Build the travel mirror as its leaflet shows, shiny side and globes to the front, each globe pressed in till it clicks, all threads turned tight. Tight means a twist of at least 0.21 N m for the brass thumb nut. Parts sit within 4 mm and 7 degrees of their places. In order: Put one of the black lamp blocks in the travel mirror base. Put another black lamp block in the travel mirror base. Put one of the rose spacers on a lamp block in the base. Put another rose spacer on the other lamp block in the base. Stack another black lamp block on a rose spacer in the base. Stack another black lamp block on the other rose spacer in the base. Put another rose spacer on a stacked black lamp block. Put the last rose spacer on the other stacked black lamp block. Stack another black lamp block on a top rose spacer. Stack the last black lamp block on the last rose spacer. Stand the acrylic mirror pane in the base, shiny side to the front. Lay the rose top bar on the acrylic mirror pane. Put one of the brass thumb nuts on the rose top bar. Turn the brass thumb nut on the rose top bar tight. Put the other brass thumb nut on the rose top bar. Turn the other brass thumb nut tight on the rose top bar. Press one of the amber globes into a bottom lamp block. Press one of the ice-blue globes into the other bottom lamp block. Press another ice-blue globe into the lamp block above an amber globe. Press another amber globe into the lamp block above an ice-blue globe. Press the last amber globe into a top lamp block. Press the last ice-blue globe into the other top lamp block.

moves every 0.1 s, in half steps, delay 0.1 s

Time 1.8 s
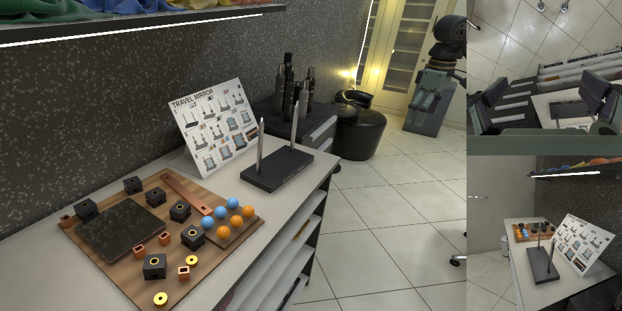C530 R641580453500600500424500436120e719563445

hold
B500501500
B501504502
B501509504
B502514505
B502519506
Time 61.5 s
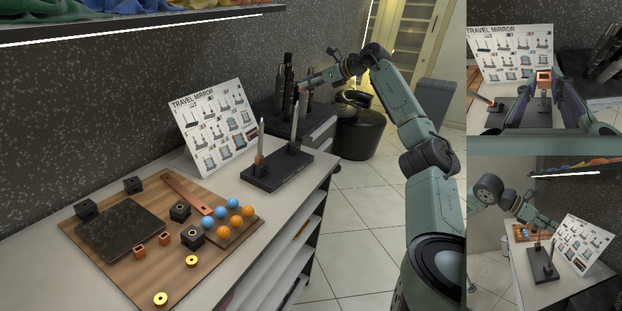C530 R566572510436550558568500574025e614585396

R490532509
R489534511
R493526508
R495514502
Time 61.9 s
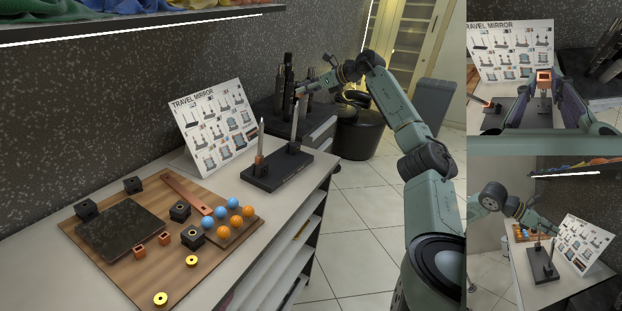C530 R564578512436550558568500574025e614588397

R497506501
hold
hold
hold
R501510498502500501500
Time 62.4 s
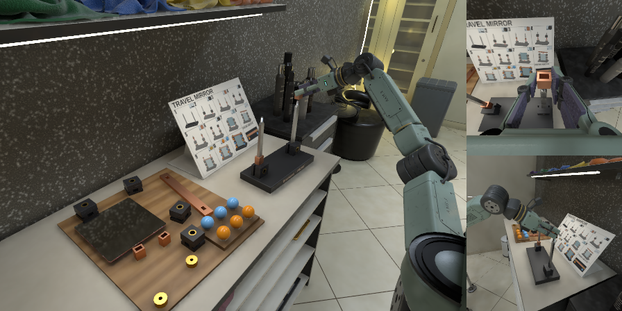C530 R563579513436550558568500574025e614589397

R499522497
R500528500
R500526500
R500528500
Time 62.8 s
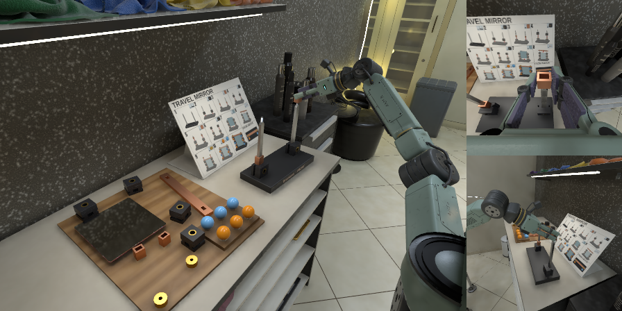C530 R563583512436550559568500574025e616592396

R500530500
R500542500
R500554500
R502570501
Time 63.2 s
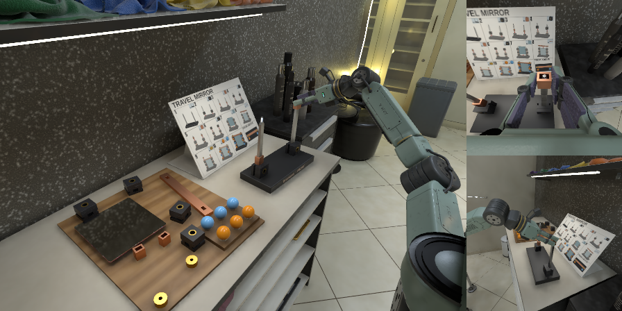C530 R563590512436550559568500574025e619597396

R500580500
R500586500
R501584498
R501582498
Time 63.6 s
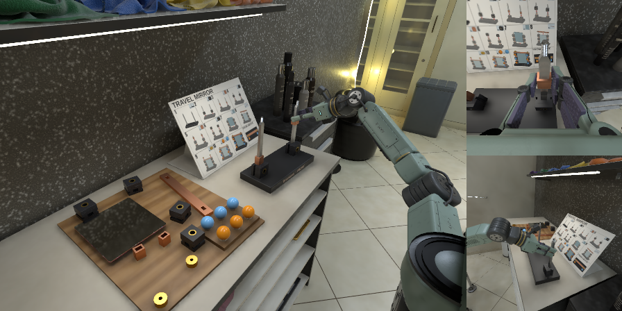C530 R563607512436549559568499574025e622608394

R500574500
R500558500
R500538500
R500518500
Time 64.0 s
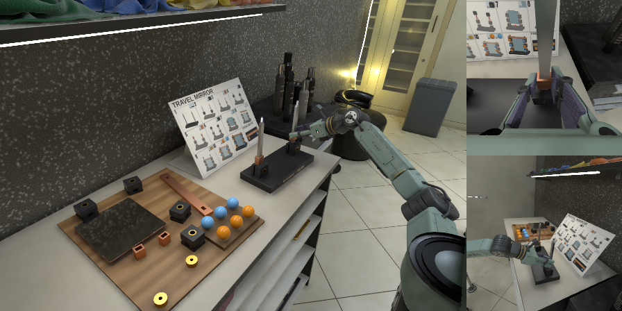C530 R563623512436549559568500574025e623618392

hold
hold
R500502500500500500517
hold
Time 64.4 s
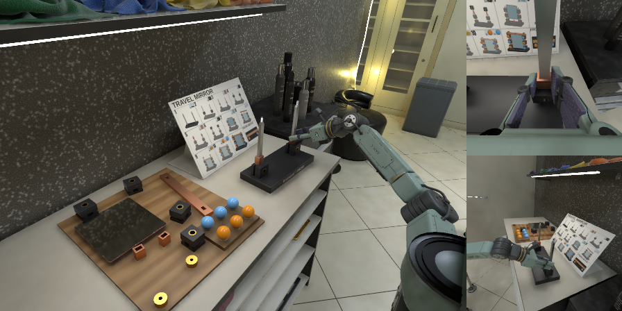C530 R563625512436550559568500574025e623619392

hold
R500498500
hold
hold
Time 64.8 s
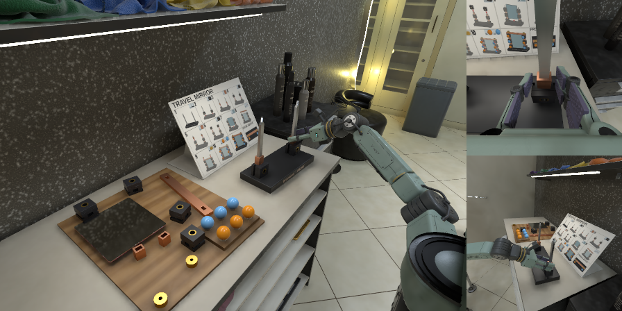C530 R563626512436549559568500574042e623619391

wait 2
R514486486
R529468471501498498530
R534444453504494495500
R523430443506488490500
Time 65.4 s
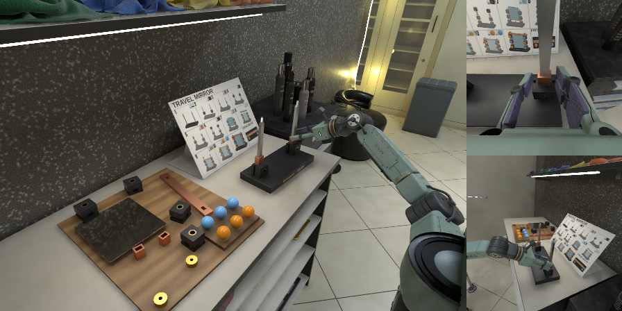C530 R566622509436550559567499574043e627619389

R499424439511480479500
R469430444514472471500
R454438449515468467500
R447444450517468468500
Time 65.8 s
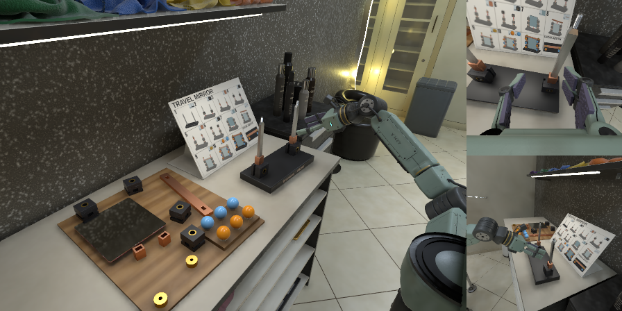C530 R567607497436554554555484582072e633611386

R446452452516468470500
R445458454516468470500
R441464454518468471500
R440468456518468473500
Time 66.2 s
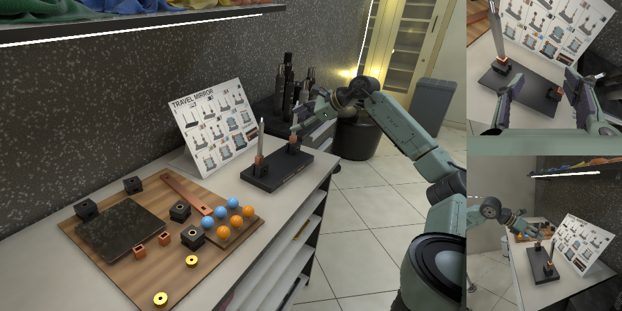C530 R555596486438563547528462588072e631600388

R437470457518468473500
R437474459519468473500
R435480458519468473500
R432484460519466473500
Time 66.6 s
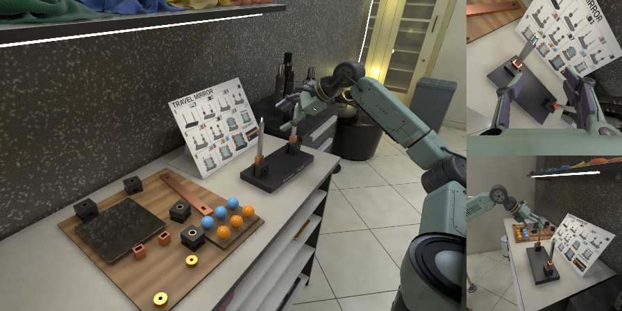C530 R541589477441569542497447585072e626592390

R433488462519468473500
R431490463521468474500
R428496464521466476500
R425500466521466476500
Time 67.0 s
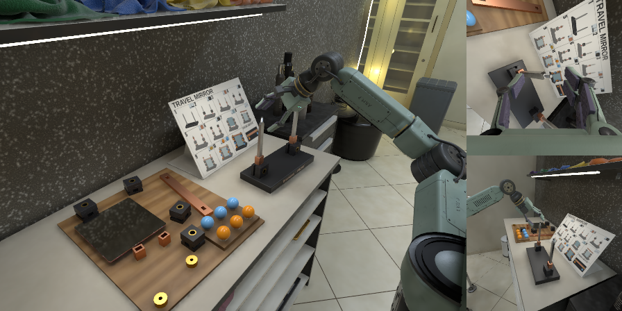C530 R526586468446575539465438571072e619585393

R423504467521468476500
R423508467521468476500
R418514467521466476500
R415516470522466477500
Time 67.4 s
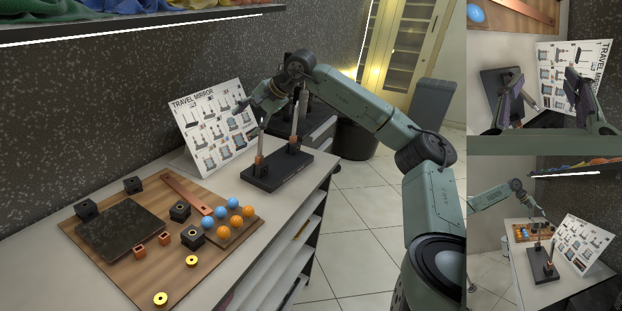C530 R509587460451579538438438548072e609580397

R414520472522466477500
R414524472522468477500
R410530472522468477500
R407534473522466479500
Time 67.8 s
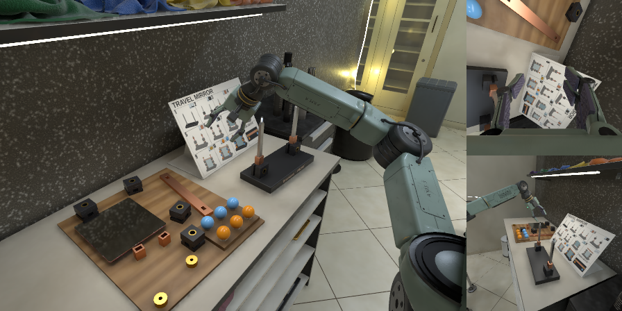C530 R490592454456581539418446520072e595576400

R402538475524464477500
R399542477524466477500
R389550475527464476500
R387556476527464476500
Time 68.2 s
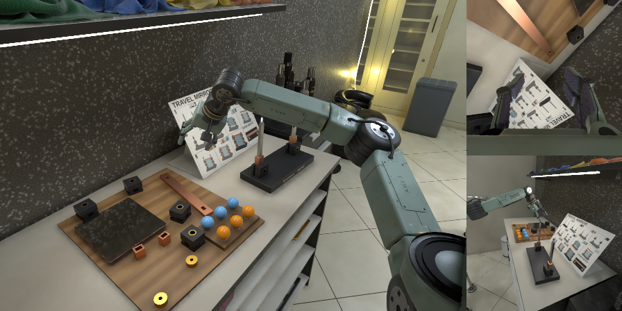C530 R469600449460581542409461488072e578575401

R390560479526464478500
R387564480525466480500
R391568486525470482500
R396570490522472483500
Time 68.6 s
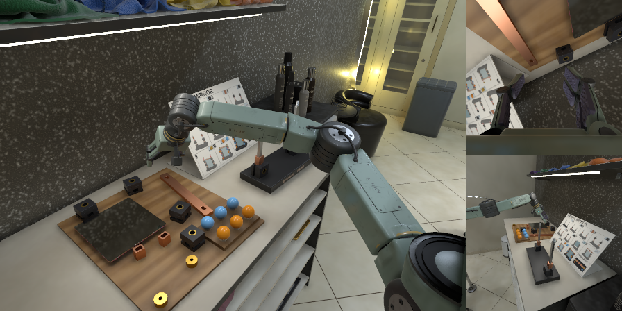C530 R444613444462579548411482458072e556578400

R415568502518478488500
R435564512512484492500
R458548518506492496500
R478534517503498499500
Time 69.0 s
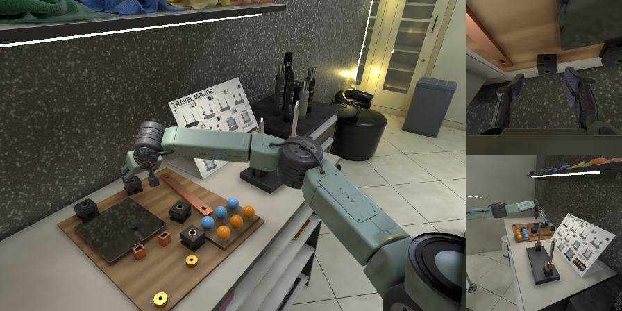C530 R425628444462577551419499442072e536585394

R490518513
hold
hold
hold
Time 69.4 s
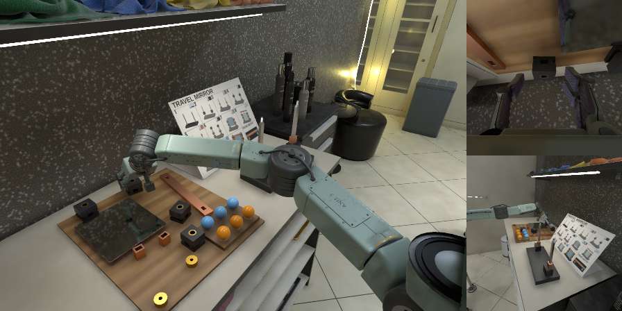C530 R422632446462577552419500441072e532588393

hold
R494512509
R488524519
R484534524
R485534522
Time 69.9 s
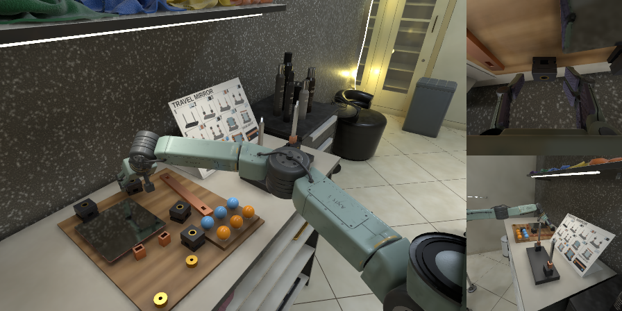C530 R420635448462577552419500441072e530590392

R486528518502500501500
R490520513502500501465
R493512508
R496506505
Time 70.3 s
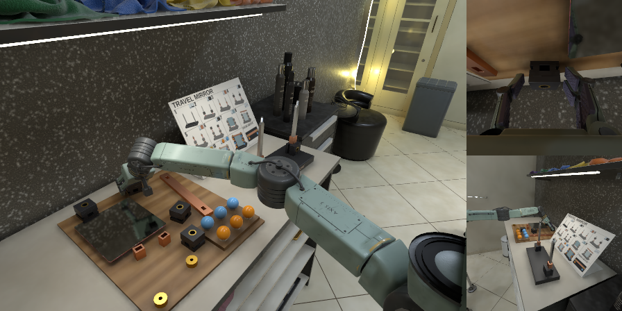C530 R417641452462577552419500441071e525595389

hold
hold
hold
R500476500
